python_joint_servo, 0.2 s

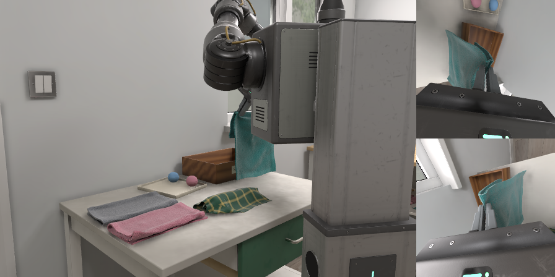R joints 50 -18 0 90 8 -107 -121, 695 -75 299, 50 34 -80, -66 -45 -60, 4. L joints 125 -9 -126 97 -73 3 132, 586 86 300, 50 34 -80, 66 44 60, 6. Torso joints 753. Base. Camera -784 442 410, 98 -16 -15, -16 -99 0
right.servo_j([0.875, -0.314, 0.002, 1.565, 0.147, -1.866, -2.109])
right.gripper.move(0.004)
left.servo_j([2.176, -0.148, -2.192, 1.701, -1.275, 0.056, 2.312])
left.gripper.move(0.006)
torso.move(0.753)
base.move(0.000, 0.000, 0.000)

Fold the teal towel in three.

right.servo_j([0.892, -0.320, 0.006, 1.526, 0.146, -1.837, -2.107])
right.gripper.move(0.000)
left.servo_j([2.170, -0.137, -2.203, 1.685, -1.269, 0.046, 2.293])
left.gripper.move(0.004)
